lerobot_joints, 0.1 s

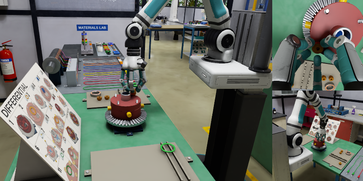R joints -14 19 119 15 40 34, 497 152 148, 0 17 -98, 85 -52 -9, 30, tips 0 -23 147, 22 -7 146, 13 18 147, -14 19 146, -22 -7 147. Torso joints 693. Base. Camera 565 1079 513, -8 -92 -37, -100 8 2
{"j1.pos": -13.8, "j2.pos": 19.0, "j3.pos": 119.5, "j4.pos": 15.2, "j5.pos": 40.2, "j6.pos": 34.1, "grip.pos": 19, "thumb_x.pos": 0.0, "thumb_y.pos": -23.3, "thumb_z.pos": 146.7, "index_x.pos": 21.6, "index_y.pos": -6.7, "index_z.pos": 146.2, "middle_x.pos": 13.5, "middle_y.pos": 18.4, "middle_z.pos": 146.5, "ring_x.pos": -14.1, "ring_y.pos": 18.6, "ring_z.pos": 146.5, "little_x.pos": -22.4, "little_y.pos": -7.4, "little_z.pos": 147.0, "t1.pos": 693.3, "forward.pos": 0.0, "left.pos": 0.0, "turn_left.pos": 0.0}

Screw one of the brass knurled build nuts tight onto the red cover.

{"j1.pos": -13.3, "j2.pos": 19.0, "j3.pos": 119.8, "j4.pos": 16.8, "j5.pos": 39.7, "j6.pos": 21.8, "grip.pos": 19, "thumb_x.pos": 0.0, "thumb_y.pos": -23.3, "thumb_z.pos": 146.3, "index_x.pos": 22.3, "index_y.pos": -6.8, "index_z.pos": 146.2, "middle_x.pos": 13.9, "middle_y.pos": 19.3, "middle_z.pos": 146.6, "ring_x.pos": -13.8, "ring_y.pos": 19.2, "ring_z.pos": 146.5, "little_x.pos": -22.5, "little_y.pos": -7.4, "little_z.pos": 146.6, "t1.pos": 693.3, "forward.pos": -0.1, "left.pos": 0.2, "turn_left.pos": 0.0}
